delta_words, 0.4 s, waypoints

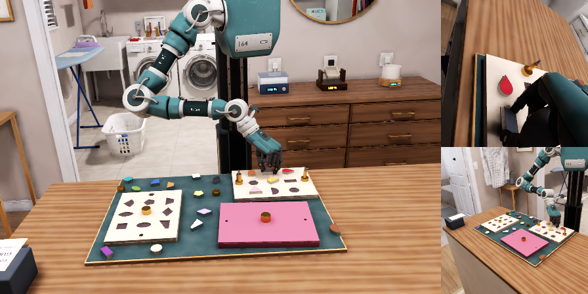R 134 571 1144, 1 100 -1, 89 -1 -46, 15, tips 15 26 125, 15 66 126, 7 45 63, -10 43 56, -22 42 51. Base. Camera 1495, -2 39 92, 100 4 0

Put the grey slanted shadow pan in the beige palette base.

R right 0 open 5t500496500i500505500m500500501r500500500l500500500 B500500500
